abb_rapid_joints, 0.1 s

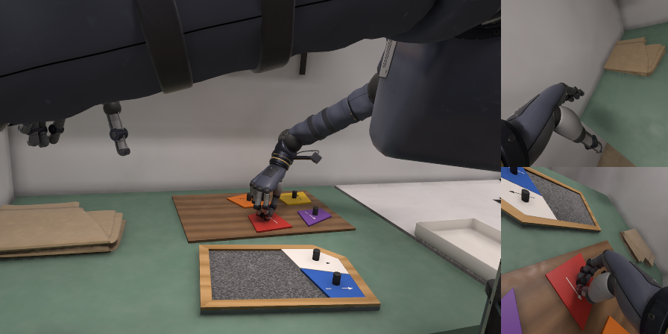R joints 5 66 -34 64 122 -58 -106, 368 -502 34, 0 0 -100, 38 92 0, 10, tips 15 34 124, 24 58 125, 6 59 125, -10 40 64, -21 40 58. L joints 69 33 -71 120 41 -98 75, 503 76 329, 0 0 -100, -100 0 0, 96, tips 15 12 123, 21 -106 124, 4 -106 125, -13 -107 122, -28 -104 102. Torso joints 796. Base. Camera 143 520 456, 26 -93 -27, -96 -29 7
T_ROB_R: MoveAbsJ [5.2,66.4,-33.5,64.1,122.1,-58.4,-106.3], vmax, fine, tool0;
T_ROB_R: g_MoveTo 9.7;
T_ROB_R: Set_thumb [15.0,33.8,123.8];
T_ROB_R: Set_index [23.9,58.0,125.4];
T_ROB_R: Set_middle [6.2,59.0,124.6];
T_ROB_R: Set_ring [-9.9,40.2,64.2];
T_ROB_R: Set_little [-21.5,39.6,57.8];
T_ROB_L: MoveAbsJ [68.8,32.5,-70.7,119.8,40.9,-97.7,75.1], vmax, fine, tool0;
T_ROB_L: g_MoveTo 96.0;
T_ROB_L: Set_thumb [15.1,12.0,123.1];
T_ROB_L: Set_index [21.1,-105.7,124.2];
T_ROB_L: Set_middle [4.0,-106.2,125.3];
T_ROB_L: Set_ring [-12.5,-106.9,121.6];
T_ROB_L: Set_little [-28.1,-104.4,102.2];
Set_torso [796.1];
Set_base [0.0,0.0,0.0];

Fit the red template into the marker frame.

T_ROB_R: MoveAbsJ [4.4,67.6,-33.0,65.8,122.6,-58.2,-105.5], vmax, fine, tool0;
T_ROB_R: g_MoveTo 0.0;
T_ROB_R: Set_thumb [16.0,39.8,121.8];
T_ROB_R: Set_index [22.9,54.0,123.4];
T_ROB_R: Set_middle [6.2,57.0,123.5];
T_ROB_R: Set_ring [-9.9,40.2,61.2];
T_ROB_R: Set_little [-20.5,40.6,55.8];
T_ROB_L: MoveAbsJ [68.8,32.6,-70.7,119.9,40.9,-97.7,75.2], vmax, fine, tool0;
